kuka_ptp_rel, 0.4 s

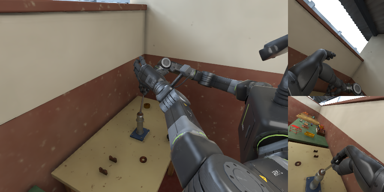R joints 78 43 -57 78 112 -60 -29, 581 -145 285, 6 43 -90, 52 76 40, 0, tips 15 39 123, 25 50 125, 5 46 123, -10 43 56, -22 41 51. L joints 132 52 -116 126 -15 -34 -162, 466 32 519, 25 -97 -2, -90 -23 -38, 96, tips 15 12 123, 21 -106 124, 4 -106 125, -13 -107 122, -28 -104 102. Torso joints 293. Base. Camera 246 612 724, 35 -80 -49, -91 -41 2

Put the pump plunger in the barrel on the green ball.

R: PTP_REL {A1 6.57, A2 -6.91, A3 -10.54, A4 -1.38, A5 -12.14, A6 -3.99, A7 7.93}
L: PTP_REL {A1 0.06, A2 -0.08, A3 -0.02, A4 0.06, A5 0.09, A6 -0.11, A7 -0.05}
